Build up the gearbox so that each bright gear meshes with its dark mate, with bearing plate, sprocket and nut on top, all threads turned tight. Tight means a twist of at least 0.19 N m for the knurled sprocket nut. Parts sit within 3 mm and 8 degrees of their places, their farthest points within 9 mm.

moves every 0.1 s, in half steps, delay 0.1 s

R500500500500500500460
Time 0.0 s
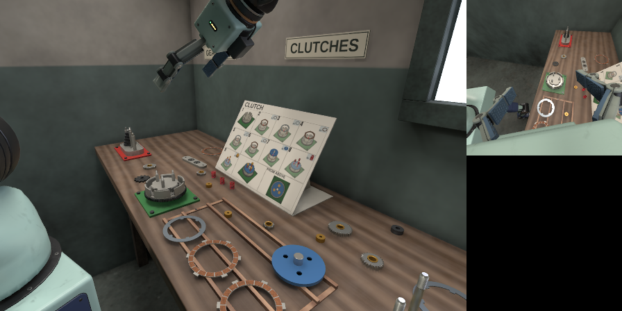C521 R475509387438561548553487584138e447434315

R503500498500502500460
R508500494500508500460
R517500486498516501460
R527502476498526501460
R534506471498530501460
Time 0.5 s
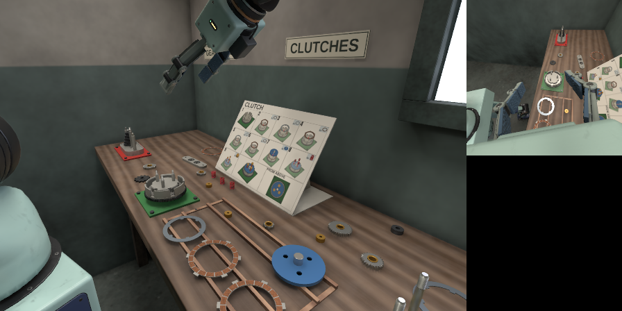C521 R478509385442561553560488579092e446434314

R537510469500534503463
R539514468498534504500
R539520468497534502500
R540524470498534501500
R537528469498536501500
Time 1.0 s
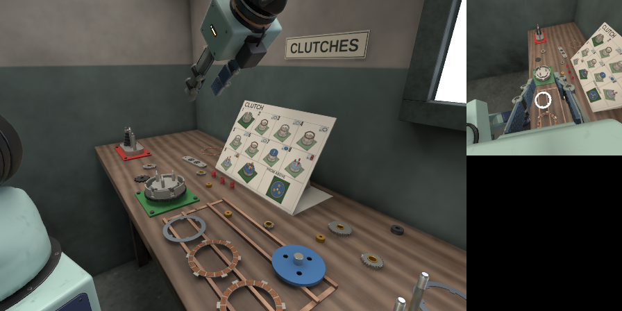C521 R488513377460561568582491557048e440433310

R539532468497536502500
R539536468497534502500
R539540468500534503500
R539544468500534503500
R539548468500534503500
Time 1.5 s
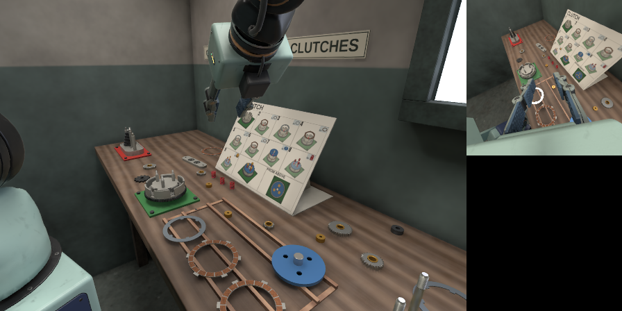C521 R499523368483560578596494527048e437432307

R539552468498536501500
R537554466498536501500
R536556468500536503500
R539562468500534503500
R539566468500534503500
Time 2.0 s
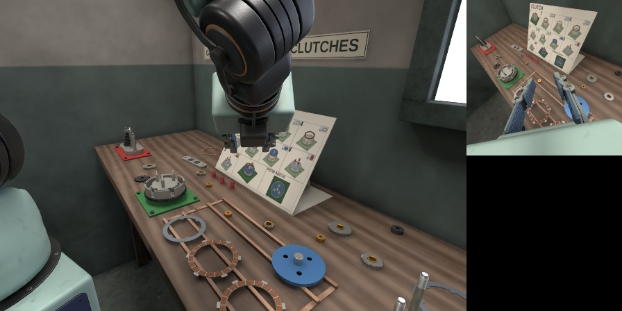C521 R509537359507560580600496494048e441433307

R537572466500536503500
R537576466500536503500
R537578466500534503500
R537578469500534503500
R530570474498530501500
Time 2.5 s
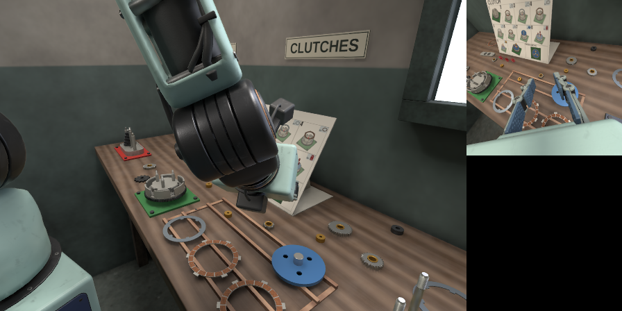C521 R520557350530560574593499462048e457437306

R522556479498522501500
R515536487500514500500
R509520491500508500500
R504510495
R502502499500502500500
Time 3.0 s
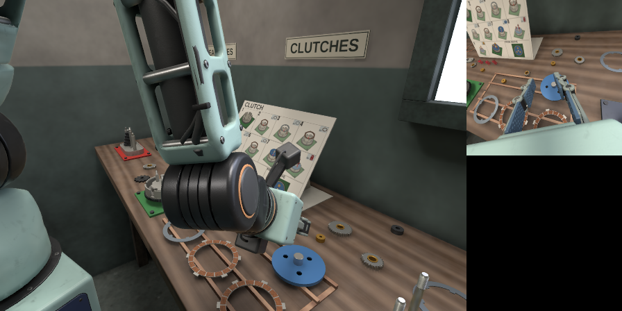C521 R524569346541560569586500449048e471443307

hold
hold
hold
B501501499
B502504497
B504509493
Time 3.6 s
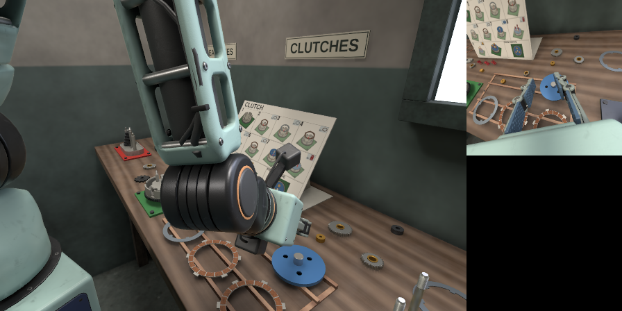C521 R524569346542560568585500448048e471443307

B506513490
B509517487
B511521483
B512525481
B514528478
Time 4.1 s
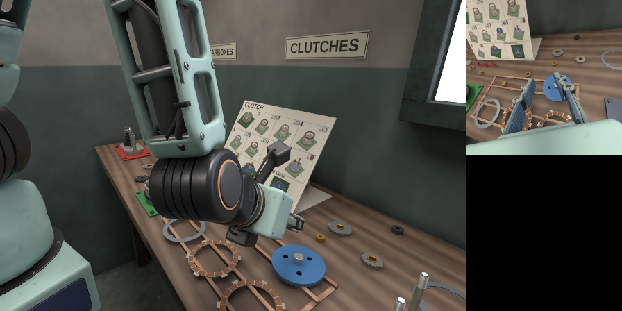C521 R522569349544560567583500445048e467443312

B515530476
B516532474
B518534473
B519536472
B519537471
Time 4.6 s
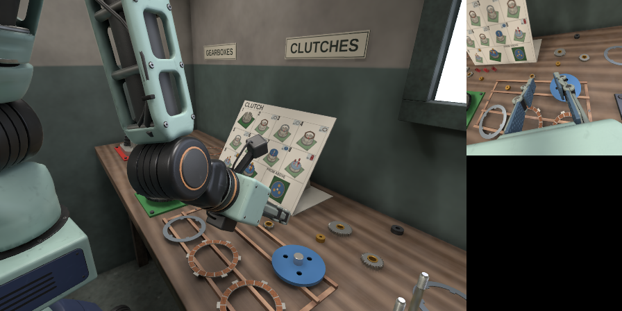C521 R517569357551560562577500436048e458443328

B519537470
B519537471
B519537471
B518535472
B517534473
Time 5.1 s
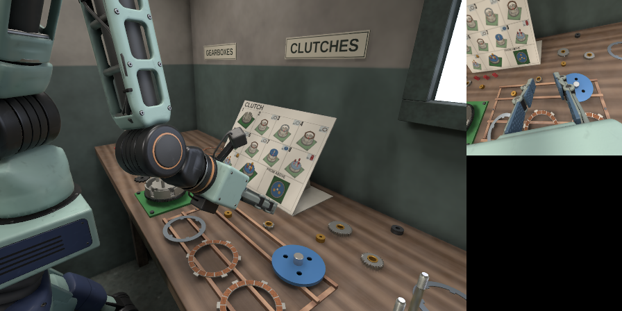C521 R513569366557560556570500429048e451443341

B516532475
B515529477
B514526479
B512523481
B510520484
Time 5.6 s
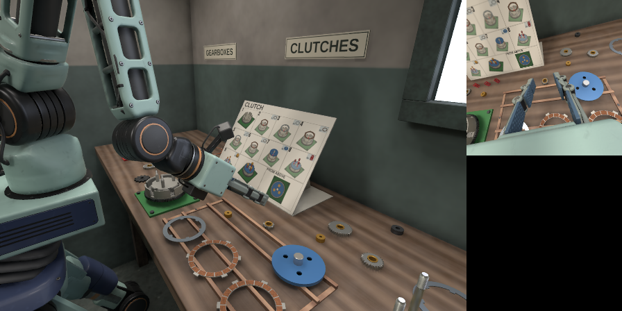C521 R510569374562560551563500422048e446443355

B507516488
B505512491
B504508494
B502503497
hold
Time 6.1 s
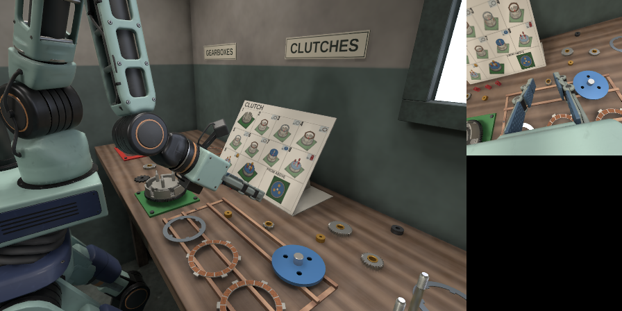C521 R508569378564560548560500420048e444443362

hold
hold
hold
E505502
E526511
E554522
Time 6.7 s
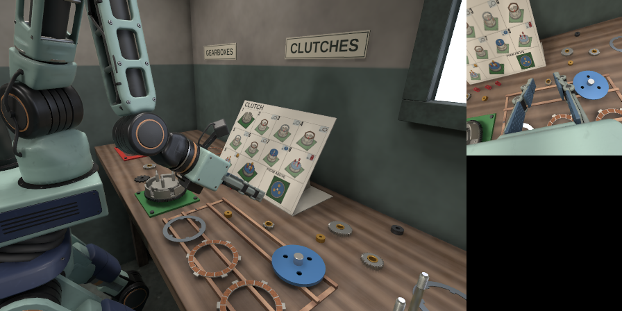C521 R508569378564560548560500420048e444443362

E576531
E579532
E559524
hold
hold
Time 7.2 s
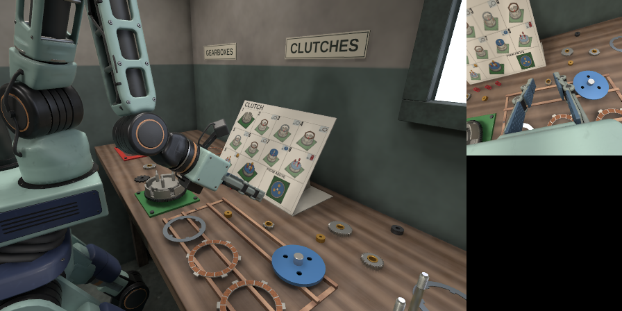C521 R508569378564560548560500420048e444443362

hold
hold
hold
hold
R504510502498500501500
R506524505498500504500
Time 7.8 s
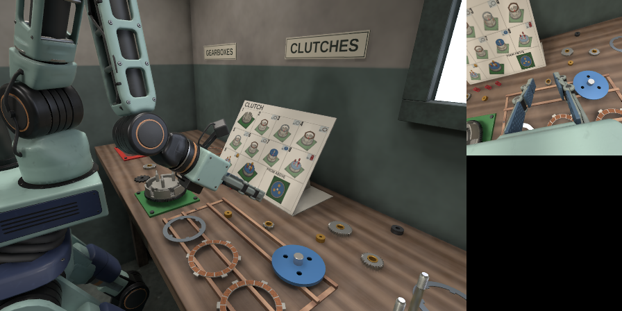C521 R508569378564560548559500420048e445443362

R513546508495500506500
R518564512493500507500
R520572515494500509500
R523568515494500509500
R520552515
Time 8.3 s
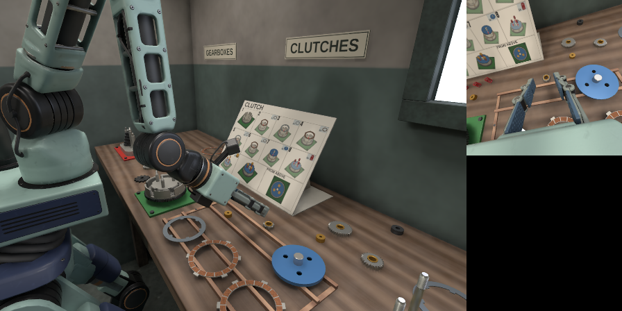C521 R512582380560566545560500420048e456450362

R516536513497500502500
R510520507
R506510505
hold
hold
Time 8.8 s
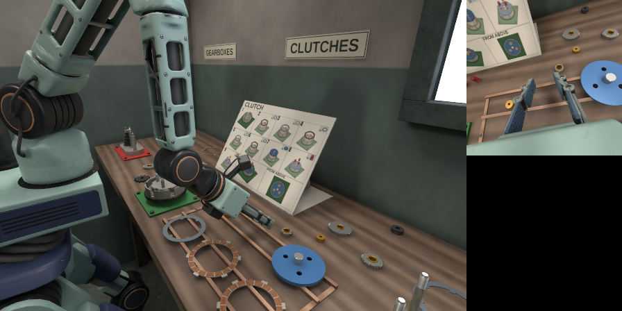C521 R516591383559568544560500420048e464457363

hold
hold
hold
R510500493500498500500
R521502485500496500500
R536502475500492500500
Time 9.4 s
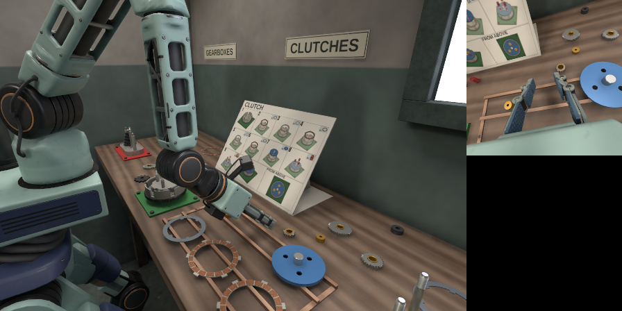C521 R518591382558568544561500420048e465457363

R546502468500490500500
R544502469500490500500
R534502479500492500500
R522500487
R511500492500498500500
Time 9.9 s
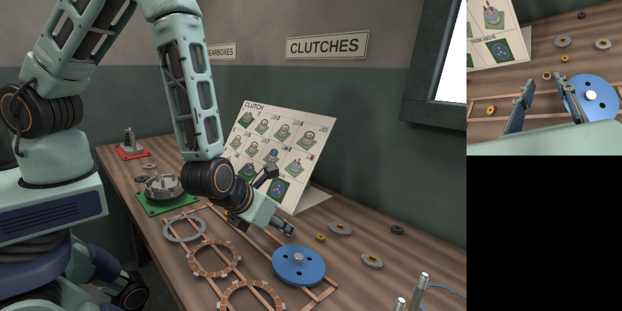C521 R528592375554568549567500426048e467461358

R505500497
hold
hold
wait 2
R509504509
R517512517500502500500
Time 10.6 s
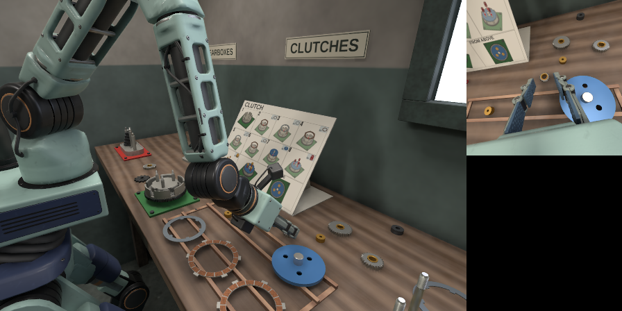C521 R529592375554568549567500426048e468462358

R523518523
R521520519
R514518512
R506514505
R501508502
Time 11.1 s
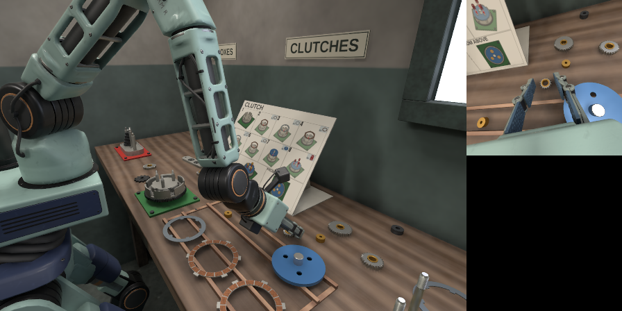C521 R534597380554568549567500426048e472466360

R500504500
hold
R500500500499500498473
hold
hold
